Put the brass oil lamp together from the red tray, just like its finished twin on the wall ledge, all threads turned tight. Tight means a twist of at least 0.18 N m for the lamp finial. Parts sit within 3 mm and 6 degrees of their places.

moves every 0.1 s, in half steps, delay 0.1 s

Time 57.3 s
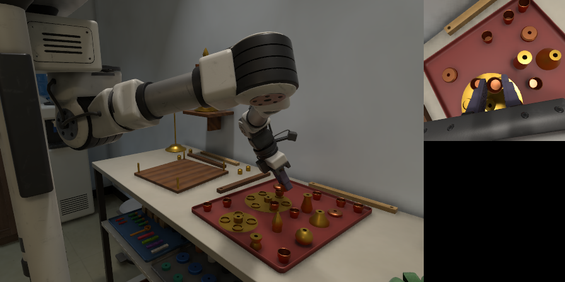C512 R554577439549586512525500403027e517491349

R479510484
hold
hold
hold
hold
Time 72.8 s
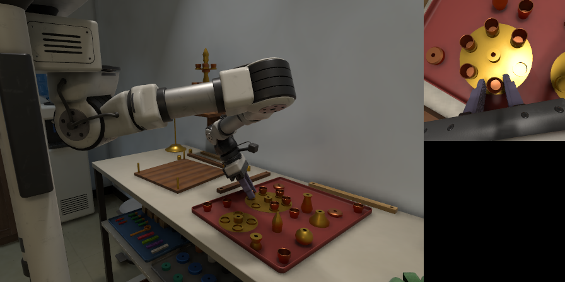C512 R532587449548587486473500404037e526498379

R498488499
R498466499
R508442498e490458485
R525424491e485448473
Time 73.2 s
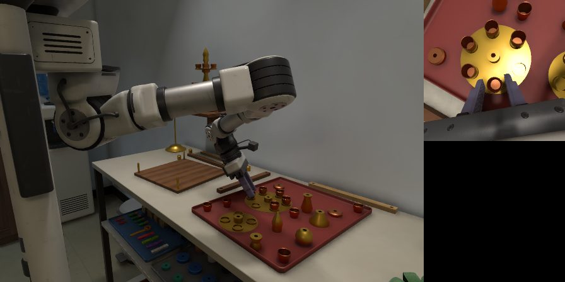C512 R532582449548587487473500404037e525493377

R554428484e483456461
R584452476e485474453
R609472469e489490455
R621482464e491498458
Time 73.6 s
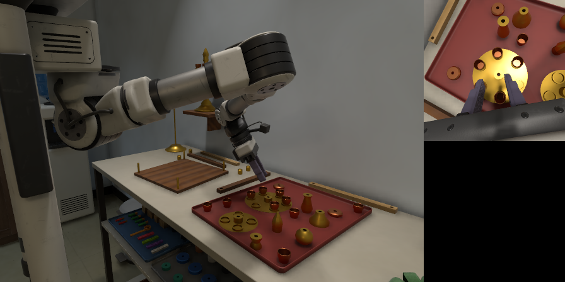C512 R546570445548587486473500404037e522487369

R623490463e495506468
R623496463e499514477
R625504464e502518488
R624512466501500498500
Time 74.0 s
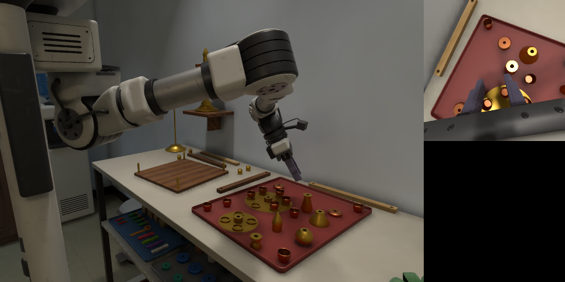C512 R572568438548587486473500404037e521489364

R622516465
R621522464
R612530468
R591538475e513538526
